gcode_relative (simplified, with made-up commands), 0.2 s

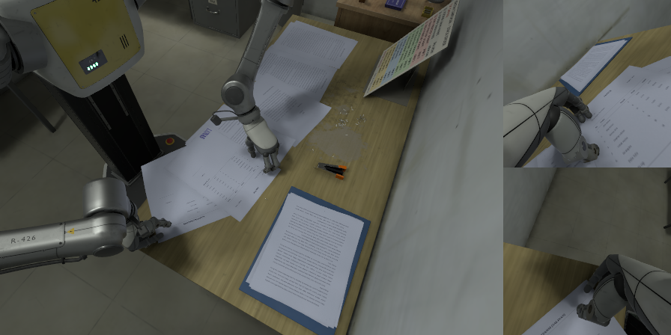R 485 -247 26, 16 62 -76, -19 -74 -64, 13, tips 15 29 134, 16 70 135, 7 47 80, -11 44 71. L 571 88 17, 0 0 -100, -98 19 0, 49, tips 13 -18 134, 25 -83 136, 6 -83 135, -11 -44 72. Base. Camera 829 -322 761, -30 43 -85, 82 57 0

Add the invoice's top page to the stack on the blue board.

T1 G91 G1 X-0.4 Y0.1 Z-0.1 A0.0 B0.0 C0.0 S18.6
T1 M100 (index) -0.6 1.4 0.7
T2 G91 G1 X0.0 Y0.0 Z0.0 A0.0 B0.0 C0.0 S49.2
T2 M100 (thumb) -0.2 -1.6 0.6
